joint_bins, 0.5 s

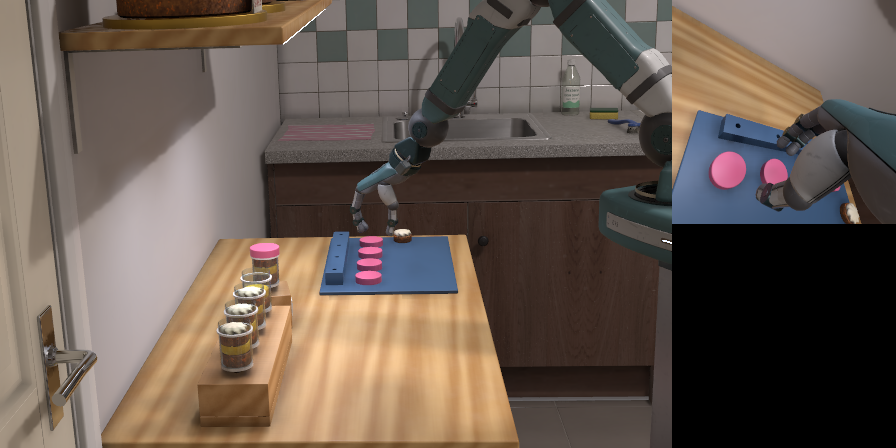R joints 58 35 110 -3 1, 377 -475 114, 0 0 -100, 52 -85 0, 49, tips 15 15 124, 21 78 125, 4 79 125. Torso joints 696. Base. Camera 1238 1236 643, -40 -88 -26, -91 42 -3

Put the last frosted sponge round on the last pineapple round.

166 155 91 138 127 131 128 128 128 128 128 128 128 128 128 128 128 128 128
